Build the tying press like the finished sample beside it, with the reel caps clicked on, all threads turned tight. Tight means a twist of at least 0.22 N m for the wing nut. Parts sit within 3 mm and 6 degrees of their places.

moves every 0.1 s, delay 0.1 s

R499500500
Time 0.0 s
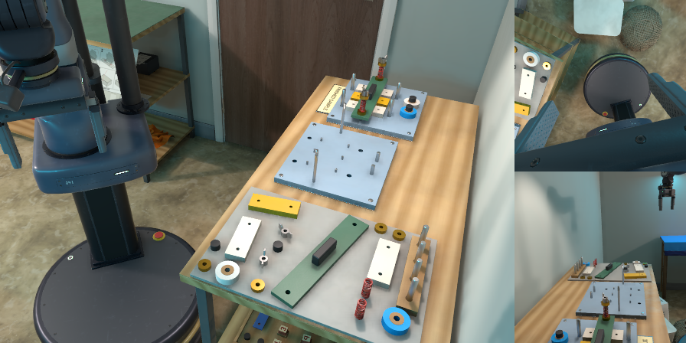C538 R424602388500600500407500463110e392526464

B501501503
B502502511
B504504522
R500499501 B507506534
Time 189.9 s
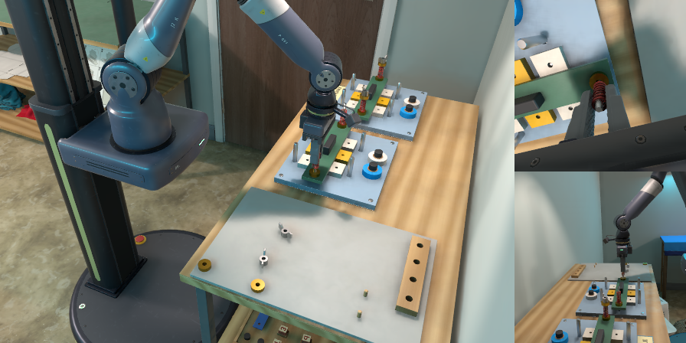C538 R533669476499600499462499408016e481544482

R500504499
hold
hold
R500500499
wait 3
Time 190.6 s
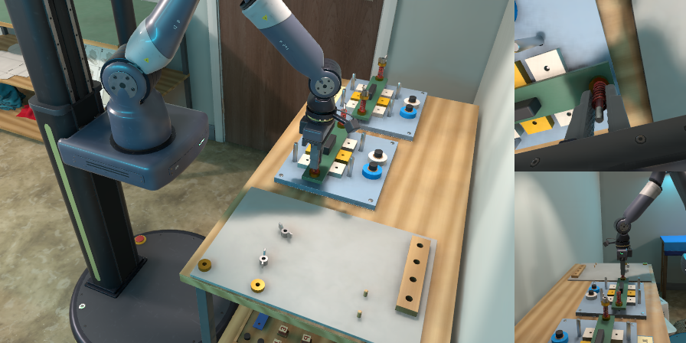C538 R533670476499600499462499408016e481544481

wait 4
R499500499500500500510
R499500499500500500509
R499499500
hold
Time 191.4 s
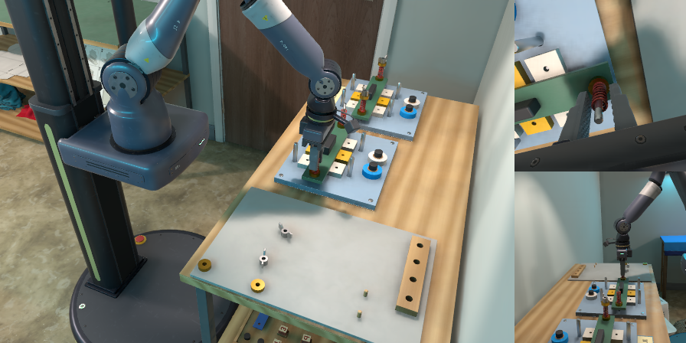C538 R533670476499600499462499408025e481544481

hold
hold
R499490499
R499479499
R499467500
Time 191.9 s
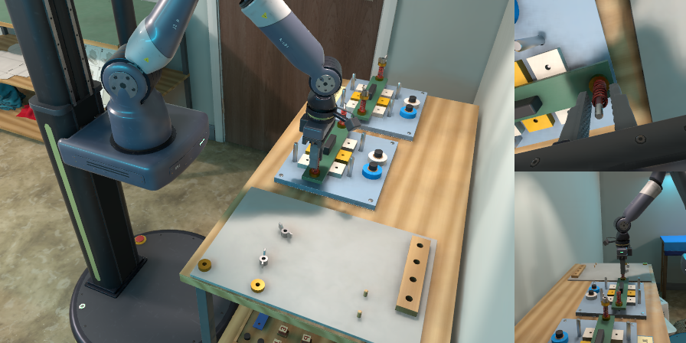C538 R533666476499600499462499408025e479542482

R498461498
R493463487
R487472473
R482487462
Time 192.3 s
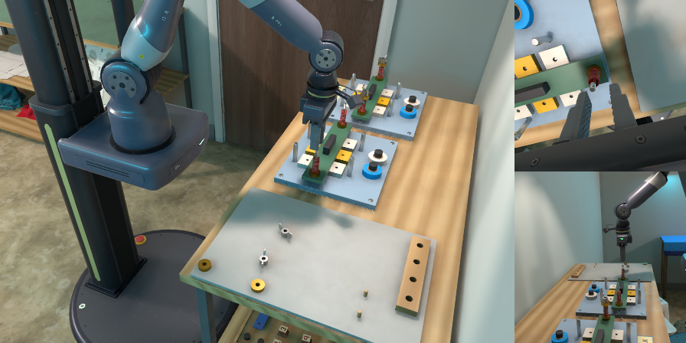C538 R530652470500600499462499408025e468536480

R480499455500499500500
R479508453
R480511454
R479513454500500500500
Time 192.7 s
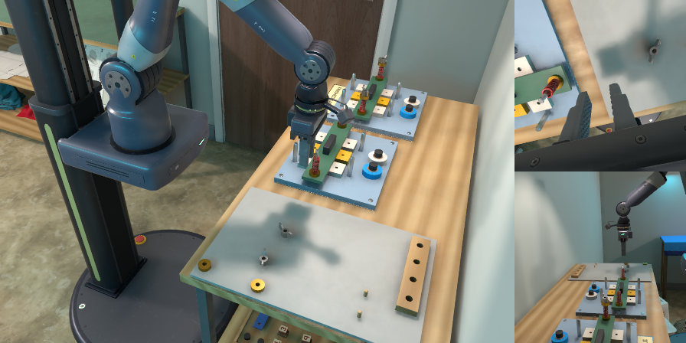C538 R522653451500600500463500407025e466535472

R480514455500500499515
R480514456
R479515455500499500500
R480515456
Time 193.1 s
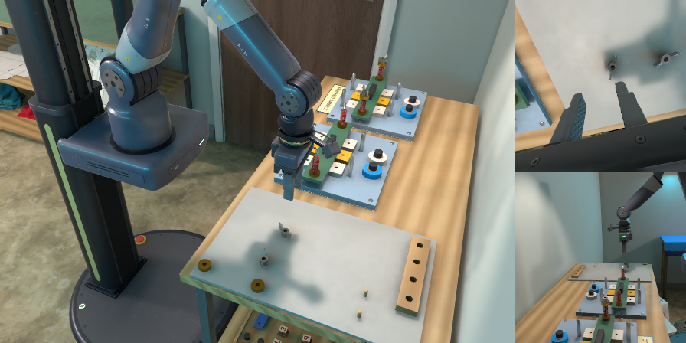C538 R514660431500600501463501407040e466538461

R480516456
R481516456
R480517456
R482518459
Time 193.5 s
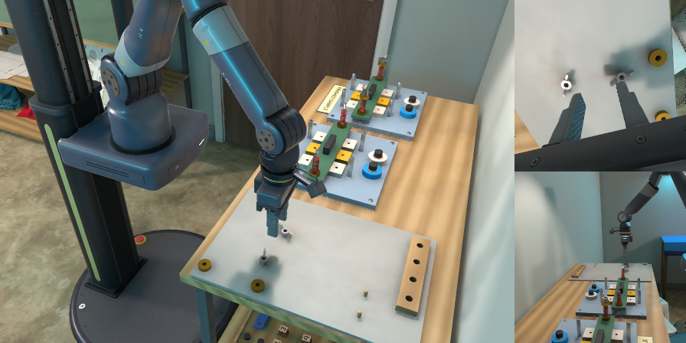C538 R507667412500600501464501407040e466544449

R483519462499499500500
R485519467
R487520473
R491518482
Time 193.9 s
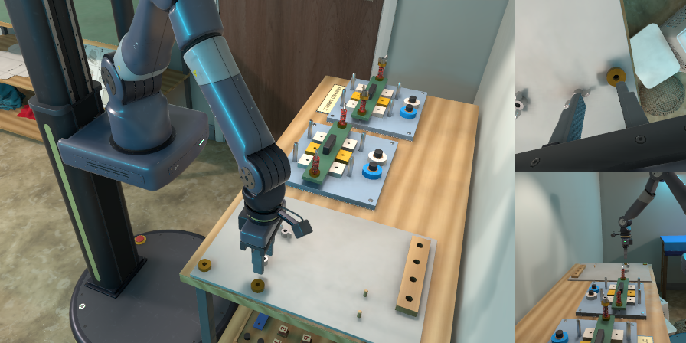C538 R501676397500600501464501407040e466551438

R495515490
R498507496
hold
hold
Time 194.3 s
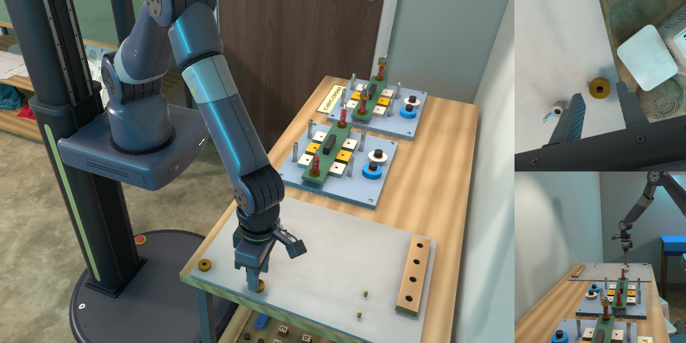C538 R499680394500600500464500407040e467554434

R500500501
R500501501
R499506501
R499512502
R499514502
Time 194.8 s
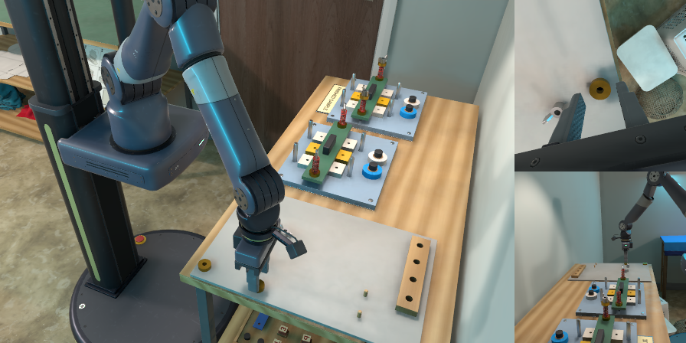C538 R499682394500600500464500407040e468555433

R500512501
R500507500
hold
hold
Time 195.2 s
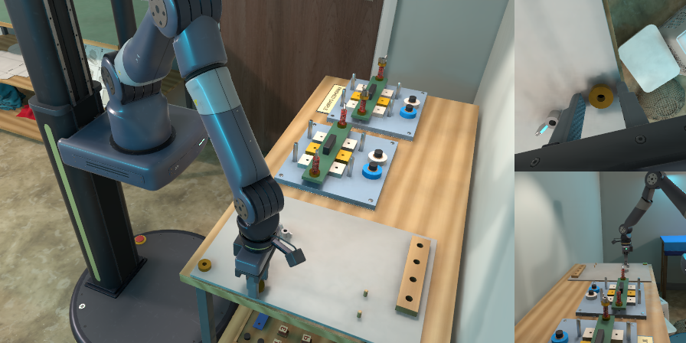C538 R499687395500600500464500407040e469558432

R499499501500501500460
hold
hold
hold
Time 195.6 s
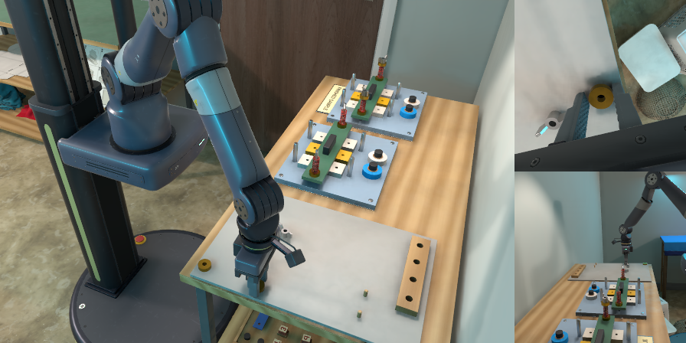C538 R499686395500600500464500407027e469558432

hold
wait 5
R500491501
R500482502
R503469509
